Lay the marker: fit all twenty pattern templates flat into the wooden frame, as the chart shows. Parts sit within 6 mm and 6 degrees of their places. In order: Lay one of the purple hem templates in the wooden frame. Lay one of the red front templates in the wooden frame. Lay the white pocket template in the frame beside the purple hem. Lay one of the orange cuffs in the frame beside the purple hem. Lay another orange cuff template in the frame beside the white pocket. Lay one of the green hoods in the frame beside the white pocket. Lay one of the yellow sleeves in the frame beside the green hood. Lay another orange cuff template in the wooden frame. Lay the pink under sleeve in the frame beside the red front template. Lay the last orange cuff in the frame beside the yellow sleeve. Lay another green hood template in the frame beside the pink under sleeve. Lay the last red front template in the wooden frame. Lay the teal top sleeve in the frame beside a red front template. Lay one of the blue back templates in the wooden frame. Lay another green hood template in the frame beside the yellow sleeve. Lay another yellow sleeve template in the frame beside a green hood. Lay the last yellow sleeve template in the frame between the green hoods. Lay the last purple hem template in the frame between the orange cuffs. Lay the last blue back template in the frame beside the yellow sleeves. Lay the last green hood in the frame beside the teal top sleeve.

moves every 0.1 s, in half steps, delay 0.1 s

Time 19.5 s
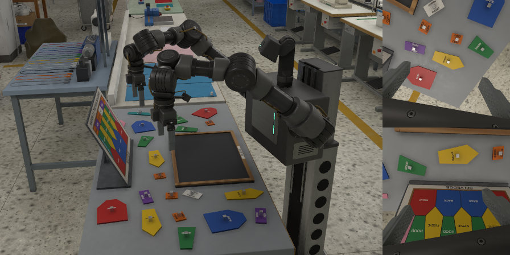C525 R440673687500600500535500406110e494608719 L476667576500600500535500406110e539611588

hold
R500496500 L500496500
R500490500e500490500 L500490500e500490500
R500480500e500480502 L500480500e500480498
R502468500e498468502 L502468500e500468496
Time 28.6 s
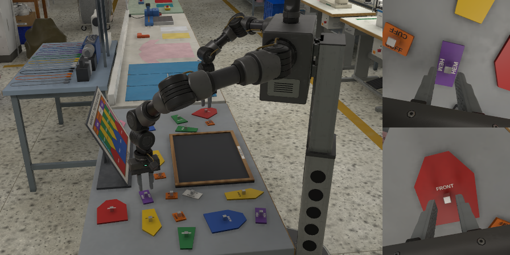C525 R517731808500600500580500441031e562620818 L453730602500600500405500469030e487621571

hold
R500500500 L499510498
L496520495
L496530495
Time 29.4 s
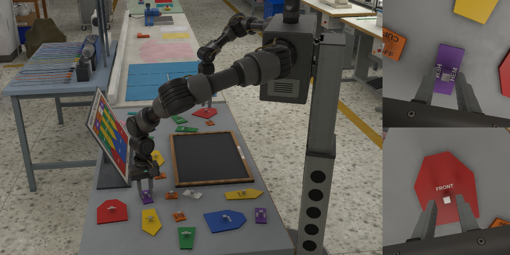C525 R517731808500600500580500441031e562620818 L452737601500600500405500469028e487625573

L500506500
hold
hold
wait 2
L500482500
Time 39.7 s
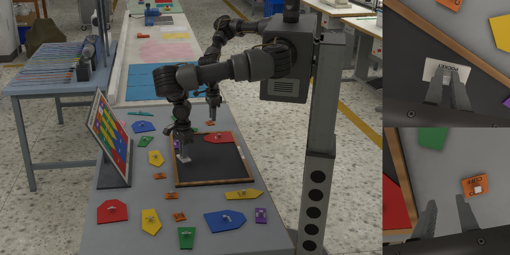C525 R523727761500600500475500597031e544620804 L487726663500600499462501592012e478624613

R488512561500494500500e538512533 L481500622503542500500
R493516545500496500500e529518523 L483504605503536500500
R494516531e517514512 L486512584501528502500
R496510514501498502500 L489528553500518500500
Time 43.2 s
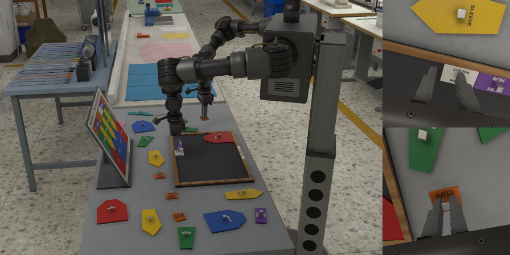C525 R509726758500600500477500597012e539622799 L477727676500600500487500599031e479623625

R413500404500512500500e424504399 L464502403500492500500
R411500402501512502500e433508394 L464500403500492500500e494486417
R413498404501510502500e441512391 L464500403500490500500
R414498405500510500500e450516386 L461498405500490500500
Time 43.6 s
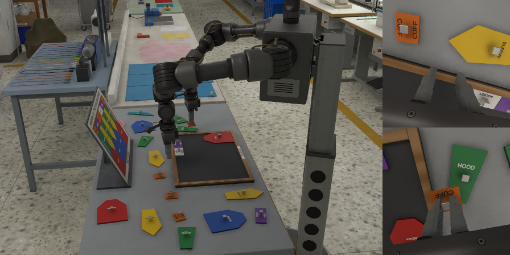C525 R492726740500600500485500599012e526623778 L469727657499600500481500598031e477621608

R425504419498510501500e460514398 L467508413
R441512435498508501500 L472512425500494500500
R461528459 L480516447
R479538478501502502500 L486514465500496500500
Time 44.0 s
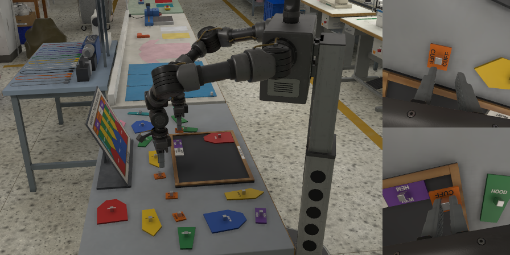C525 R480728726501600499489501599012e520627760 L464729642500600500477500597031e479621597

R492532494501502502500 L493510482
R499516498
R500502500
hold
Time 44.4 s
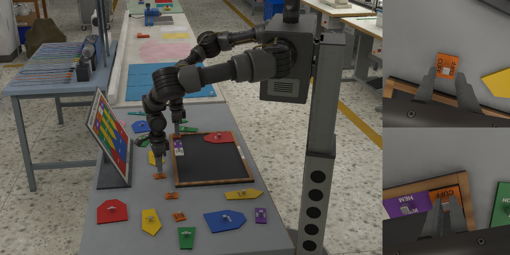C525 R479732725500600500490500600012e520630757 L463730640500600500476500597031e479622595

hold
R501504502 L501510502
R501510502 L501520502
R501514502 L503528500
R500514500 L500530500
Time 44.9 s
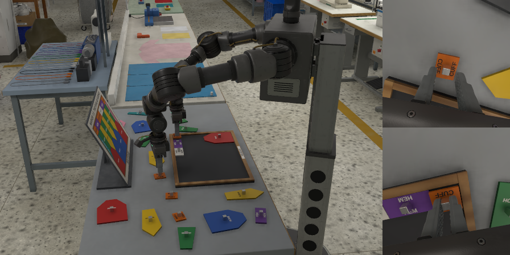C525 R479734725500600500490500600012e520631757 L463733640500600500476500597031e479624596

R497510500 L500526500
R496506498 L500518500500500500469
L500510500
R500502500500500500519 L502506499
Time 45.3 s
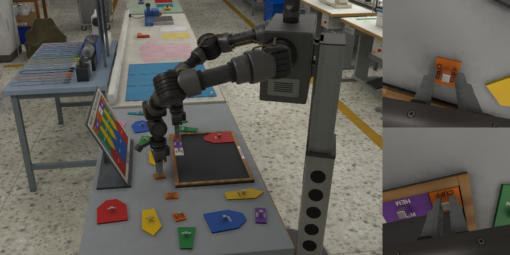C525 R479735725500600500490500600012e520632756 L463737640500600500476500597027e480627597

L500502500
hold
hold
hold
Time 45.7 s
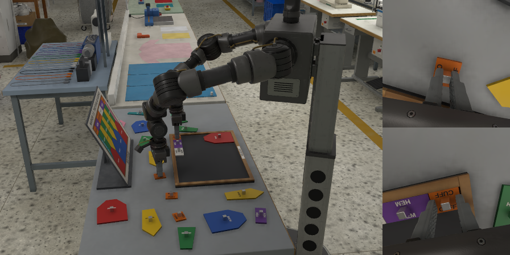C525 R479736725500600500490500600031e520632755 L463738640500600500476500597012e480627597

hold
R500478500 L500480500
R500460503 L501460502500498500500
R498452517500498500500 L505444509500488500500
R502464534500494500500 L515448519500476500500
R501476564500490500500 L523460538500456500500
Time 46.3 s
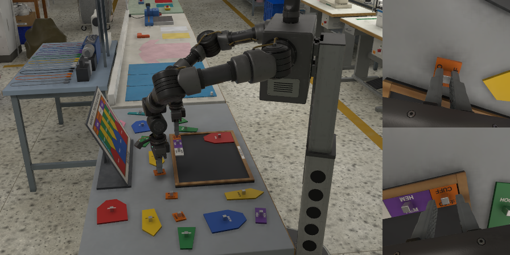C525 R479729727500600500489500599031e520627760 L463730641500600500471500596012e479622595

R502492587500486500500 L533476553499438498500e496498527
R501500608500482500500 L541490565499424498500e496514542
R502502615499480498500 L543496571500418500500e497518549
R503500620500478500500 L546500568500416500500
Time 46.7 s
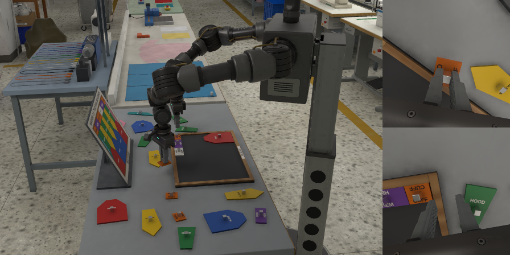C525 R479727744500600500479500598031e523624772 L470726651500600500434500575012e478624602

R503500620500478500500 L545500567500416500500
R503498620500478500500 L546500568500414500500
R500500617500480500500 L544500570500416500500
R501506605500482500500 L538504562500428500500
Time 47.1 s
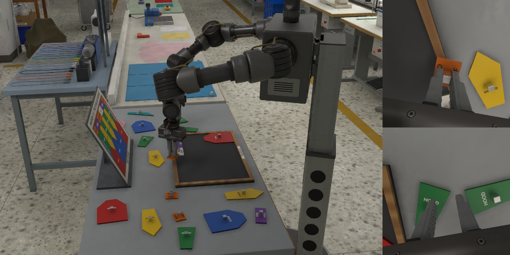C525 R479727767500600500465500594031e528622783 L479726664500600500404500528012e479629612

R503514591500484500500e519518526 L529512548500442500500
R502516566500488500500 L519530529500462500500
R500516544500492500500 L511540514500478500500
R499508521 L505532503
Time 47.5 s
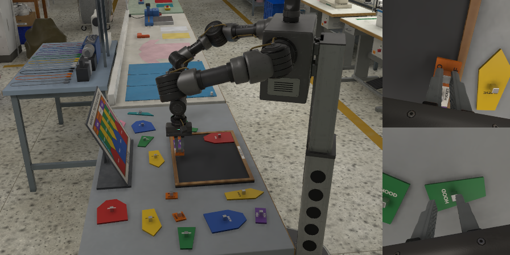C525 R479730784500600499456501590031e531625786 L484730673500600499400500493012e481636619

L501514502
L500502500
hold
hold
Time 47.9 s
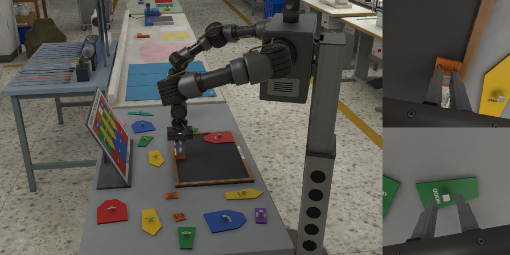C525 R479730785500600500455501589031e531625786 L484733673500600500400500491012e481637619

R500500500
R500502500
R500510500 L500504500500498500500
R502520499 L500510500
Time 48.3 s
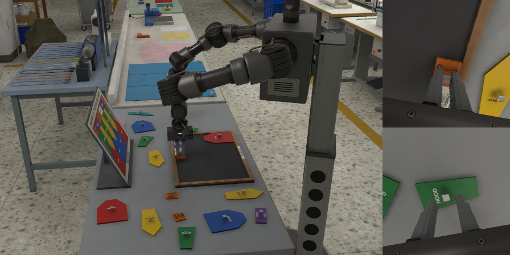C525 R479731786500600500455500589031e531626786 L484733673500600500400500491012e481637619

R502528499 L500514500
R499530498 L498514501
R499526498 L497510503
R499516498501500502469 L495506504
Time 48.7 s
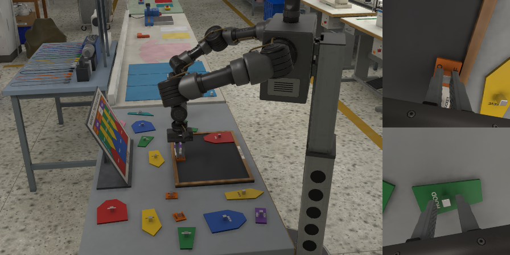C525 R479736785500600499455501589031e530630783 L484735673500600500400500490012e482639620

R500510500 L495504504e498494504
L498502501500500500519
R500502500
hold
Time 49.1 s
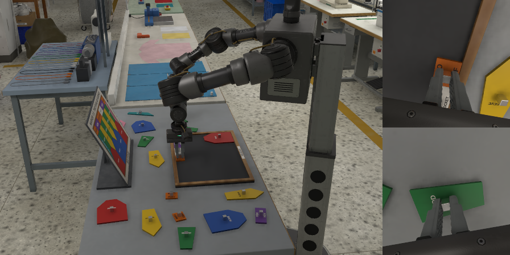C525 R479738785500600500455500589012e530631783 L484736674500600500400500490025e482638621

hold
hold
hold
R501480502 L500478500
R502460499500502500500 L499460498500502500500
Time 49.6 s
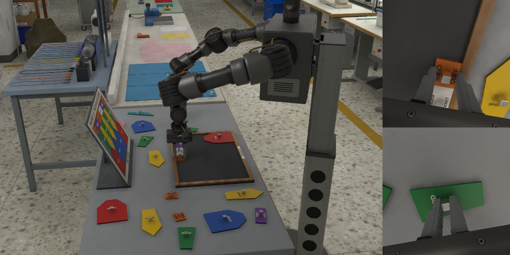C525 R479737785500600500455500589012e530631784 L484735674500600499400500490031e481637620

R503444485500510500500 L496452483500508500500
R509446464500522500500 L494462461500514500500
R516458435499538498500 L484476425500526500500
R520474411499552498500 L477490397502538499500
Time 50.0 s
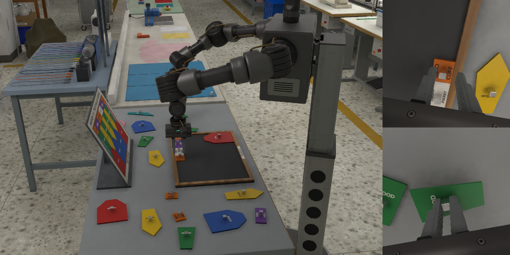C525 R481727780499600500468500595012e532623788 L482727667500600500400500499031e479632613

R523490390499562498500 L472500372502548499500e503474384
R524496382500568500500 L470500364500550500500
R529500378500572500500 L471500358500552500500
R527500379500572500500 L472500362500552500500
